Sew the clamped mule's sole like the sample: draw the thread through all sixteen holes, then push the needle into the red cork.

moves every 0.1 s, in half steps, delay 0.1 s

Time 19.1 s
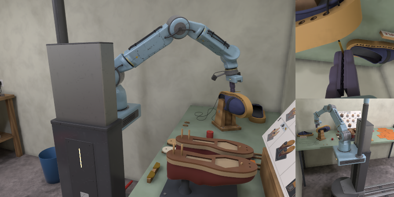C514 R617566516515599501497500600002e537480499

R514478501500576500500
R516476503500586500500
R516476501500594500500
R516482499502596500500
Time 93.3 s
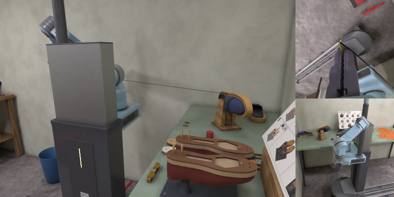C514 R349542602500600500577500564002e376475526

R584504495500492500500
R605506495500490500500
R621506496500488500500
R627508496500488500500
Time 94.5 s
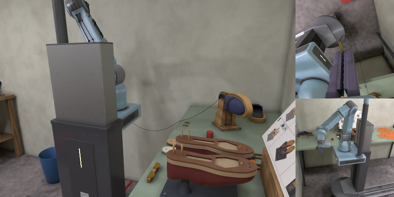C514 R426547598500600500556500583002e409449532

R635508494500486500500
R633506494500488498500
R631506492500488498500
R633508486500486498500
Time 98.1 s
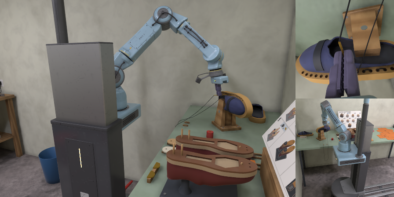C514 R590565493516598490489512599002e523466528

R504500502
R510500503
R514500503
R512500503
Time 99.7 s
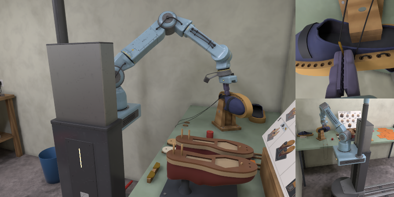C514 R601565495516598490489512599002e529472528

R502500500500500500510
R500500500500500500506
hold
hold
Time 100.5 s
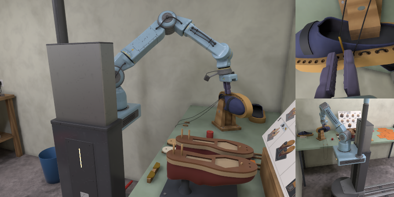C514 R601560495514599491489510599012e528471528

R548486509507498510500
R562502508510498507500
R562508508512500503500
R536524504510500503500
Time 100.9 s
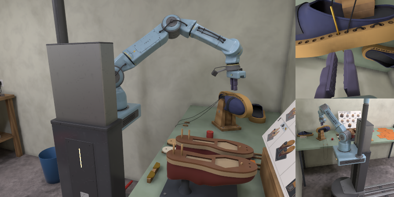C514 R611559497509600497487504599012e534477525

R508538501
R496526500502500498500
R498508500502500498500
R500500500
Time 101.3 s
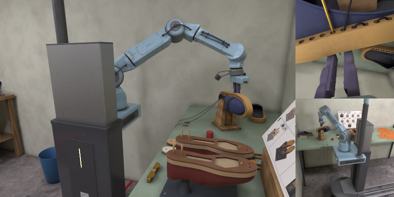C514 R614565497508600501487500599012e538483522

hold
hold
hold
R498502496
R498504494500500500488
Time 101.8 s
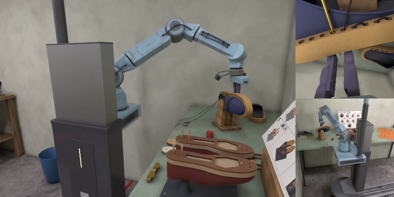C514 R614565497508600501487500599012e538483522

R498502494
hold
hold
hold
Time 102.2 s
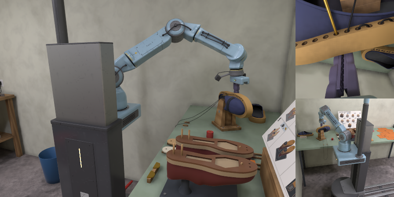C514 R613565496508600501487500599001e538482521

hold
R502500500
R514500503
R528500504
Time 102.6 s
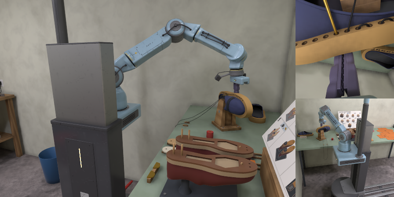C514 R615565496508600501487500599001e539483521

R546502505
R554504505
R542508507
R522508503
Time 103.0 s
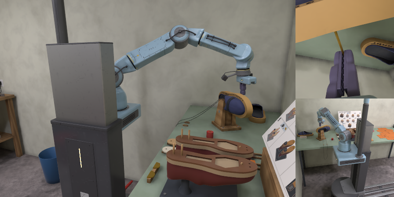C514 R624566498508600501487500599001e544493518

R508504501
R502502500500500500510
R500502500500500500506
hold
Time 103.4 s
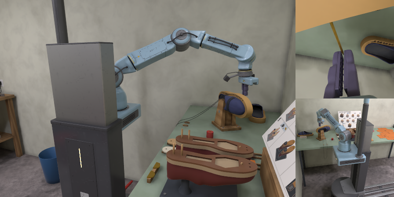C514 R625566498508600501487500599009e545494518

R500500500
hold
R488496501500500502500
R474492500500500504500e489482515
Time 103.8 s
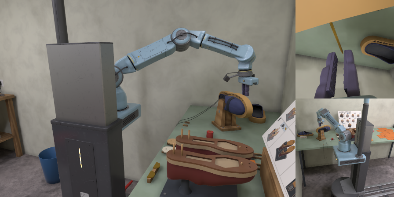C514 R625567498508600501487500599012e545494518

R456492497500500506500
R448498495499500508500
R458500491
R472500492498500504500
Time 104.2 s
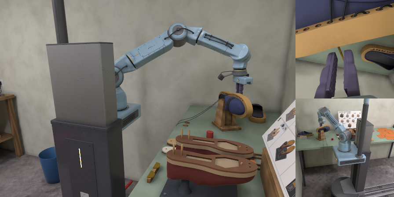C514 R616565497503600501487500599012e541488521

hold
R496500500500500502500
hold
hold
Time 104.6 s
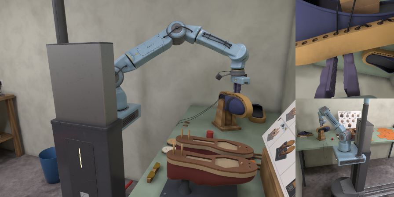C514 R613565496502600500487500599012e540486522

R502500500500500500488
hold
R500500500
hold
hold
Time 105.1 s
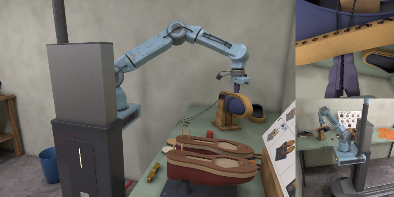C514 R613565496502600500488500599002e540486522

hold
R502500500500500498500
R506500500501500492500
R512498501501500484500
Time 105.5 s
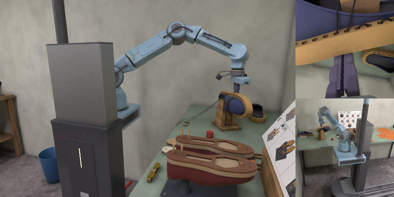C514 R613565496502600500487500599002e540486522

R526498504503500482500
R534496506503502484500
R528494504501520490500
R516486503500540498500
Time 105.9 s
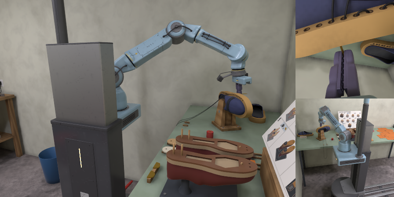C514 R619565497515599502490500599002e539485522

R512482503500558500500
R514482501500574502500
R514478501502584502500
R516476499502590502500
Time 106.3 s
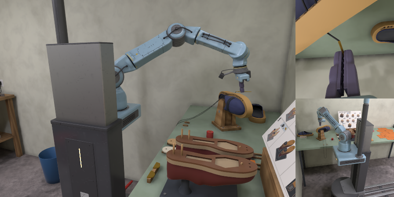C514 R622561497514599495529500596002e540488526

R516480499502592502500
R514486499504594502500
R510492499504594502500
R508496495506596502500
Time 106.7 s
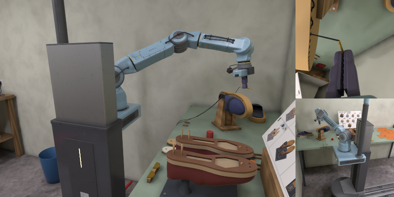C514 R625557497507599489583500555002e544497529

R508502495506594500500
R508504493506594500500e518546473
R506502494506594498500
R506504494506596496500
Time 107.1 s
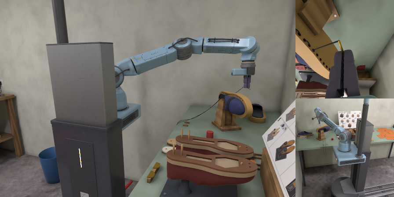C514 R627557496499600490599500487002e549507524

R504504494506594496500
R504506494506594496500
R502510496502588498500
R498516496500586502500
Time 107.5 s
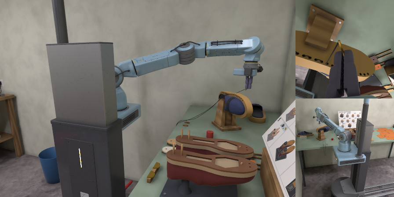C514 R628558495496600497560500420002e552513518

R494522498498572506500
R490526497498554508500
R488518497498532506500
R488510497500512502500
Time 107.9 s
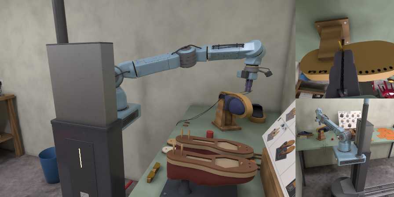C514 R627562494491600498518500402002e553517517

R492502499
hold
hold
hold
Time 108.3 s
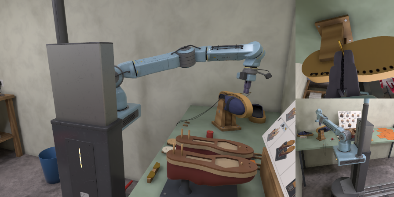C514 R625563494490600499513500401002e552516519

hold
hold
R492504498500500502500
R484506497500500504500
R484504497
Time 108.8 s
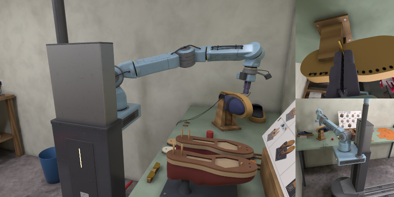C514 R624564494489599499513500401002e552516520

R486500499500500502500e497500520
R490500499
hold
hold
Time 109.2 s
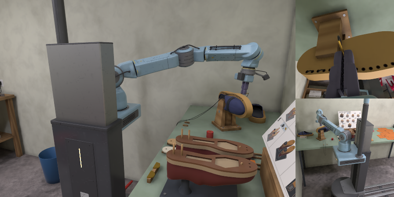C514 R621564493488599499513500401002e552516524

hold
R486502499500500502500
R472502496500500506500
R466500496498500506500
R468500494
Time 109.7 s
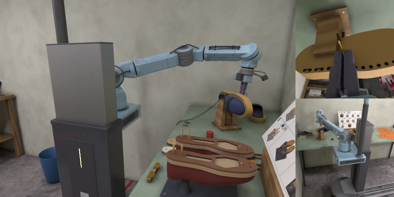C514 R619564493486599499513500401002e551515527

R478500499500500502500
R488500499
hold
R498500500500500500510
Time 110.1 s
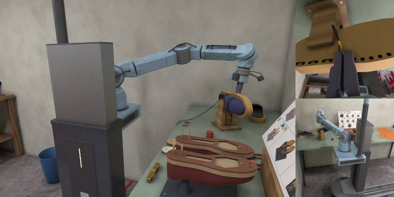C514 R614564493484599498513500401002e549513531

R500500500500500500506
hold
hold
R500496498
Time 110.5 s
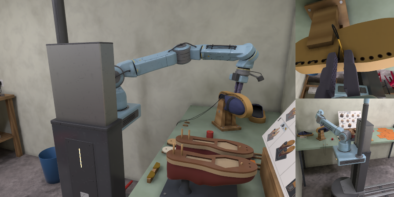C514 R613564493484599498513500401012e549513531

R504480496500502496500
R502464494501500492500
R478470493495498488500
R452484491489498487500
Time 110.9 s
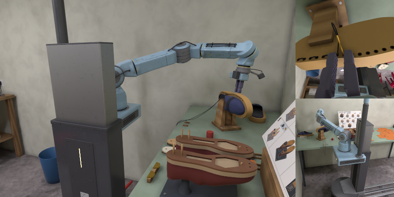C514 R614560492487599498513500401012e548510531

R436498494484498493500
R438506490484500497500
R464524494488500499500e483518549
R492538499492500499500e500536526
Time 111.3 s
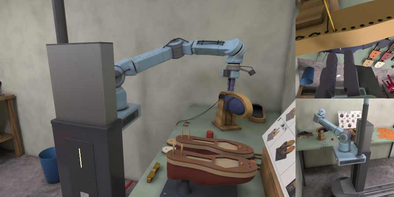C514 R601559490494599487513488402012e541507548

R504530500
hold
R500500502
hold
